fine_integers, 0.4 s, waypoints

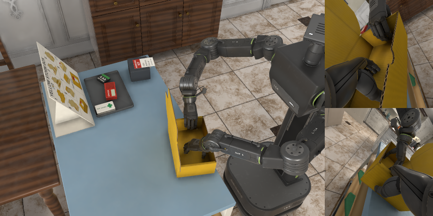R 514 -122 849, 2 2 -100, 27 96 3, 4, tips 13 41 102, 17 57 104, 4 57 104, -11 58 102, -23 60 92. L 566 29 836, -2 4 -100, -51 86 5, 61, tips 12 -3 104, 18 -75 105, 3 -77 105, -10 -76 102, -23 -77 91. Base. Camera 1000 731 2046, -24 -62 -74, -93 37 -1
51374,-12222,84898,4267,30918,414,369,1321,4061,10199,1703,5668,10405,364,5711,10385,-1073,5794,10185,-2309,5952,9169,56558,2876,83647,8229,-30244,-711,6066,1238,-316,10448,1781,-7536,10524,292,-7747,10502,-1019,-7629,10187,-2287,-7711,9095,0,0,0

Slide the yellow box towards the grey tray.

51364,-12268,82701,4412,31086,-37,0,1683,6501,8754,1749,4908,10238,388,4951,10142,-1055,5458,10117,-2258,5818,9170,56513,2948,82945,8117,-30124,-1009,5968,1251,-379,10435,1741,-7588,10535,491,-7598,10653,-1018,-7644,10187,-2364,-7744,9036,0,5,0
